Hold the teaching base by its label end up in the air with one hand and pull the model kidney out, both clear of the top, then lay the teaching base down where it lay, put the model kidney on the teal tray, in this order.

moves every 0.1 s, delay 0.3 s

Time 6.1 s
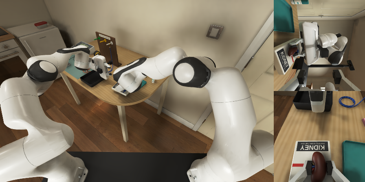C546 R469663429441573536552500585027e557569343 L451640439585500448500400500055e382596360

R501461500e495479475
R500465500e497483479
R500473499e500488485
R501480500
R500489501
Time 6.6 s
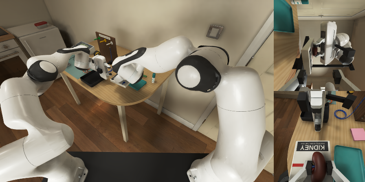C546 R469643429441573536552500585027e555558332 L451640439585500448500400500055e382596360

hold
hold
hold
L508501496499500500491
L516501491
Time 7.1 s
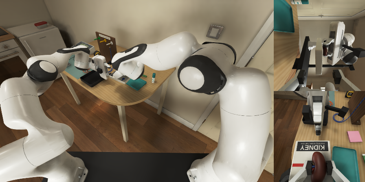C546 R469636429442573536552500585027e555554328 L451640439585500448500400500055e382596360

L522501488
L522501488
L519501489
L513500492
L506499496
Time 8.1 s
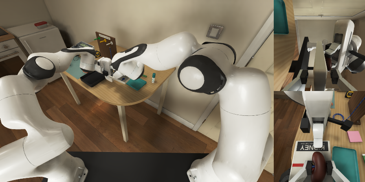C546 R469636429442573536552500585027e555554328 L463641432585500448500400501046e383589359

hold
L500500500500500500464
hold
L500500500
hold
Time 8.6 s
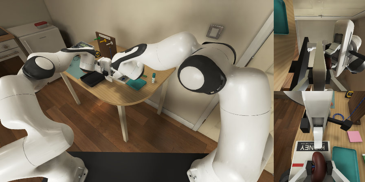C546 R469636429442573536552500585027e555554328 L463641432586500448500400500020e383589358

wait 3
R500496499
R500493500
R500489500
R500486500
R500482500 L500502500500500501500
R500479500
R501489499 L500499500
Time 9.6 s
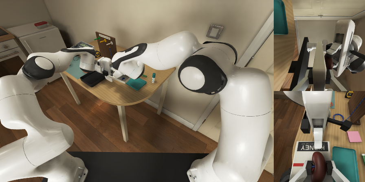C546 R469634429442573536552500585027e555553327 L463641432586499448499400500020e383589358

hold
hold
hold
R507501507500498500500
R516504514500495500500 L500500500500500500500
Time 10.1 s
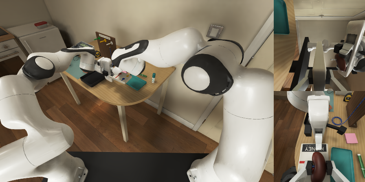C546 R469628429442573536552500585026e556551324 L463641432586500448501400500020e383589358

R525508522499493500500e508505513 L502503500502500503500
R527512525499492500500 L503506498504500507500
R527519525499492499500 L505509497507500511500
R526526522500493499500 L507512496508500514500
R521534518500494500500 L506513496509500515500e508479494
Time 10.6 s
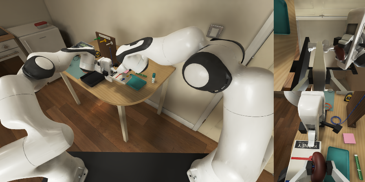C546 R475629435439573532546500589026e559552328 L463642432585503448503400499020e383588358

R517538516500495500500 L505514497510500516500e509479493
R516541515500495500500 L505513497510500516500
R516538514500496500500 L507512496509501516500
R513531511500497500500 L506513497509500515500
R508522508500498500500 L504514497508500514500
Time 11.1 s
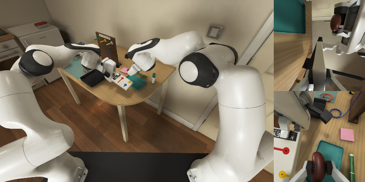C546 R488645446437574523534500594026e562560339 L466649431581533451528406483020e388577355

R505510504 L503513497506500511500
R501503501 L503512499504500507500
L501510499502500503500
L500506500501500501540
L500504499500500500540
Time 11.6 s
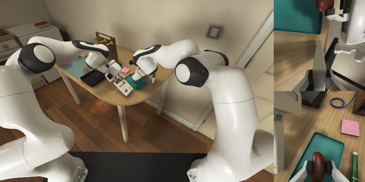C546 R493660452436574519528500596026e563569347 L469656429568560458552420469020e395568352

L500501500500500499540
R500500500 L500500500500500500540
L500499500500500500540
L500499500500500500539
L499500500
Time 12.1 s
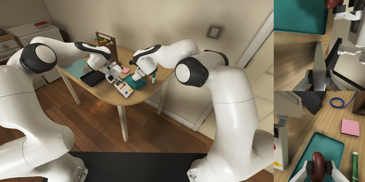C546 R493660452436574519529500596026e563569347 L469660429566563460554422467020e396568352

hold
hold
hold
L500501500
L499505501501500502500
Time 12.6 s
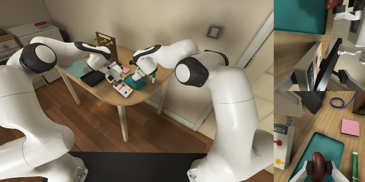C546 R493660452436574519529500596026e563569347 L469660429566563460554423467080e396568352

L497511502502500504500
L497515502503500505500
L496517502504500506500
L497515502504500507500
L497513502504500507500
L495511503505500509500
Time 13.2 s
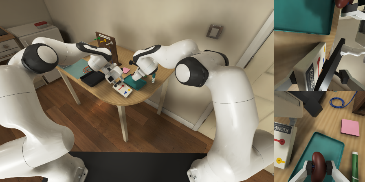C546 R494660452436574519529500596026e564569347 L468665430562568462558427464080e398568353

L493509504507500511500
L492506505507500511500
L492505505506500509500
L495502503504500506500
hold
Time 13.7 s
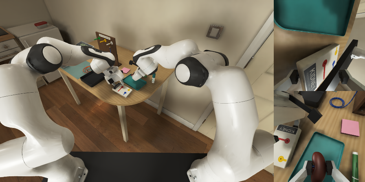C546 R493660452436574519529500596026e563569347 L465671431551580468568440459080e401567353

hold
hold
R500506500 L497491502
R500513500 L494480504
R500520499 L491468506
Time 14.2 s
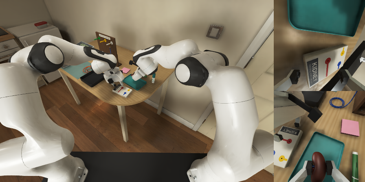C546 R494660452436574519529500596026e563569347 L463672432544586473573449455080e404565352

R500522500 L490462506
R500522500 L489457507
R501518501 L490459506
R501511500 L492466505
R500507500 L494476504
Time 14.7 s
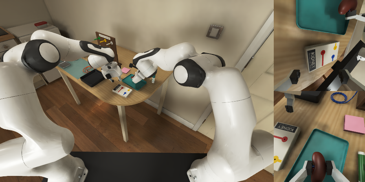C546 R493668452436574519528500596026e563573349 L460659435544586474573449455080e403559348

L497487502
hold
hold
hold
R500500500
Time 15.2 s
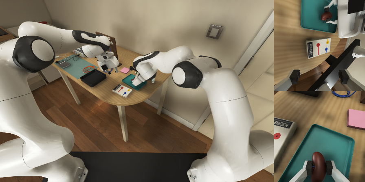C546 R494673452436574519529500596026e563577351 L456643437544586474573449455080e403555343

hold
hold
hold
R500500500500500500540
hold
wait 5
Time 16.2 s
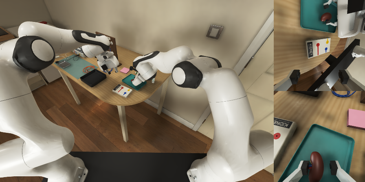C546 R494673452436574519529500596064e563577351 L456643437544586473573449455080e403555343

R502492499
R504481498500500500504
R508467498
R512458496500500500511
R515453496
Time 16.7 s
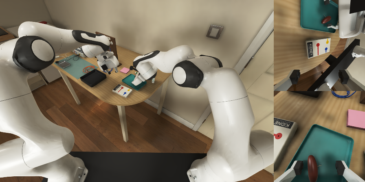C546 R494671451436574519529500596066e563576350 L456644437544586473573449455080e403555343

R515453496
R513461497499499499500
R511470498
R506484498
hold
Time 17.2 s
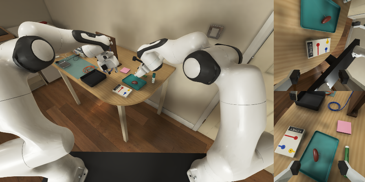C546 R501647449435574520529499596077e568561342 L456643437544586473573449455080e403555343

R500500500
hold
hold
hold
hold
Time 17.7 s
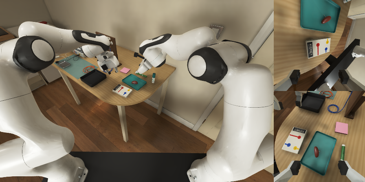C546 R503641449436574519528500596077e570556338 L456643437544586473573449455080e403555343

hold
hold
hold
hold
hold
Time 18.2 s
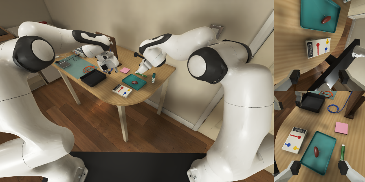C546 R503641449436574519528500596077e570556338 L456643437544586473573449455080e403555343

done
